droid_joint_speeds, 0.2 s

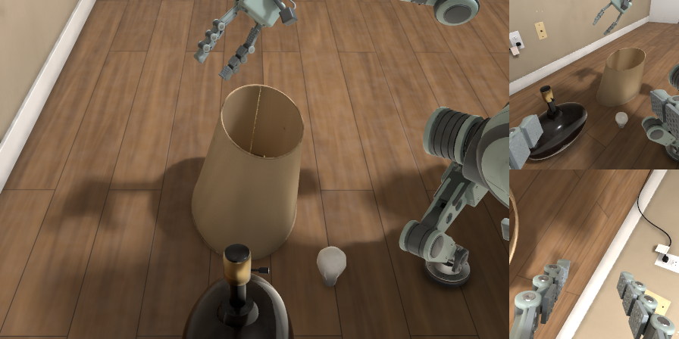R joints -17 17 49 110 44 -69 69, 412 -578 420, 68 -16 -72, 68 -22 70, 58. L joints 11 25 -11 98 96 -83 114, 480 53 493, -3 -95 -32, -99 -1 11, 116. Torso joints 58. Camera 1136 229 976, -57 -56 -60, -70 71 1

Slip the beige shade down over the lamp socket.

[-0.13, 0.09, 0.46, -0.46, 0.62, -0.25, -0.05, 0.50, 0.00, 0.00, 0.00, 0.00, 0.00, 0.00, 0.00, 0.00, 0.000]
